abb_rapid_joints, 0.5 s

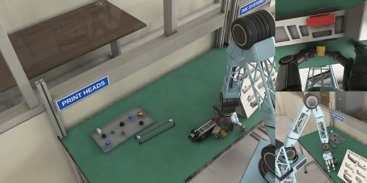R joints 25 29 -11 144 22 7 63, 363 -227 6, -2 -4 -100, -50 -87 4, 20, tips 0 -23 157, 30 108 169, 0 20 160, -30 109 169. Torso joints 479. Base. Camera 107 789 1279, 47 -56 -68, -81 -57 -8
MoveAbsJ [25.1,29.3,-10.7,144.2,22.2,7.2,63.4], vmax, fine, tool0;
g_MoveTo 20.1;
Set_thumb [0.0,-23.3,157.0];
Set_index [30.3,108.1,169.1];
Set_middle [0.0,20.1,159.6];
Set_ring [-30.3,108.8,168.8];
Set_torso [478.8];
Set_base [0.0,0.0,0.0];

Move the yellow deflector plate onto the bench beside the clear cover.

MoveAbsJ [25.9,28.4,-10.4,144.3,22.3,8.3,63.1], vmax, fine, tool0;
g_MoveTo 4.7;
Set_thumb [0.0,-20.8,156.0];
Set_index [30.3,101.6,173.1];
Set_middle [0.0,16.2,158.5];
Set_ring [-30.3,100.7,173.1];
Set_base [-0.2,0.0,0.0];
